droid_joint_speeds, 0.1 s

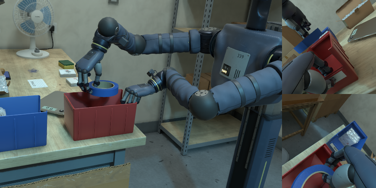R joints 78 29 -60 82 62 -87 27, 637 -132 168, -16 -5 -99, 94 31 -17, 11, tips 16 34 124, 24 60 125, 7 60 125, -10 43 56, -22 41 51. L joints 68 -8 -95 96 8 -104 97, 486 -155 59, 41 1 -91, -91 -1 -41, 0, tips 15 -37 124, 23 -52 125, 6 -52 125, -10 -43 56, -22 -42 51. Torso joints 671. Camera 966 839 546, -45 -82 -35, -89 44 10

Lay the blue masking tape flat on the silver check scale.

[0.02, 0.13, 0.08, -0.13, 0.04, 0.00, -0.18, 1.00, 0.000, 0.000, 0.000, 0.000, 0.000, 0.000, 0.000, 0.000, 0.000, 0.000, 0.000, 0.000, 0.000, 0.000, 0.000, 0.00, 0.00, 0.00, 0.00, 0.00, 0.00, 0.00, 1.00, 0.000, 0.000, 0.000, 0.000, 0.000, 0.000, 0.000, 0.000, 0.000, 0.000, 0.000, 0.000, 0.000, 0.000, 0.000, 0.000]
